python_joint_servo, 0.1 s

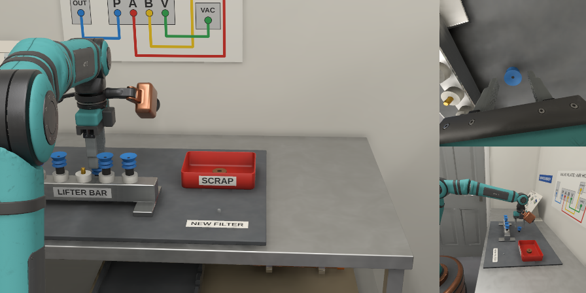R joints -26 14 87 0 78 95, 730 320 65, 0 0 -100, 93 35 0, 55. Camera -323 -476 616, 84 39 -38, 42 -91 -1
arm.servo_j([-0.447, 0.250, 1.518, -0.003, 1.368, 1.656])
arm.gripper.move(0.055)

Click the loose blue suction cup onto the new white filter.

arm.servo_j([-0.446, 0.259, 1.567, -0.003, 1.310, 1.655])
